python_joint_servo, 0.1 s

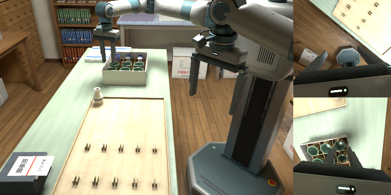R joints 94 91 -91 102 -90 93 -14, 437 -636 130, 0 -1 -100, 44 -90 0, 45. L joints 95 24 -73 104 -81 107 -97, 550 67 257, 0 0 -100, 0 -100 0, 128. Torso joints 656. Base. Camera 1094 366 632, -58 -62 -53, -73 68 0
right.servo_j([1.645, 1.583, -1.590, 1.786, -1.568, 1.624, -0.248])
right.gripper.move(0.045)
left.servo_j([1.649, 0.410, -1.273, 1.819, -1.416, 1.871, -1.699])
left.gripper.move(0.128)
torso.move(0.656)
base.move(0.000, 0.000, 0.000)

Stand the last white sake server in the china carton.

right.servo_j([1.625, 1.445, -1.579, 1.756, -1.558, 1.608, -0.139])
